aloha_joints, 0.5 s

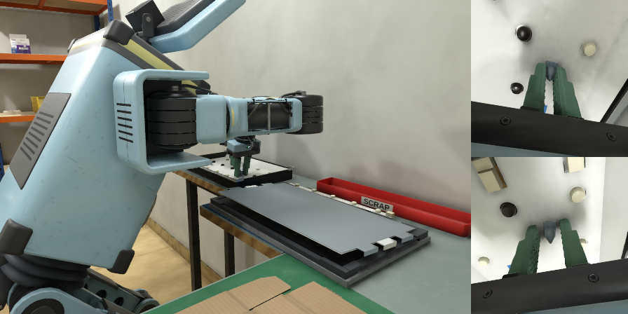R joints 120 10 -95 91 -91 74 -5, 487 58 27, 2 20 -98, -100 7 -1, 26. L joints 121 36 -95 89 90 -85 -41, 566 194 29, 0 0 -100, 100 -7 0, 11. Torso joints 341. Base. Camera -221 -806 332, 61 77 -22, 78 -62 -2
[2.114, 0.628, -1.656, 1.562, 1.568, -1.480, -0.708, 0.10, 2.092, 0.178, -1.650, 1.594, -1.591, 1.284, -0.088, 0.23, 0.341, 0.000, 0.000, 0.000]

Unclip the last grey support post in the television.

[2.124, 0.627, -1.646, 1.557, 1.577, -1.497, -0.712, 0.07, 2.075, 0.174, -1.665, 1.586, -1.606, 1.270, -0.091, 0.23, 0.340, 0.000, 0.000, 0.000]
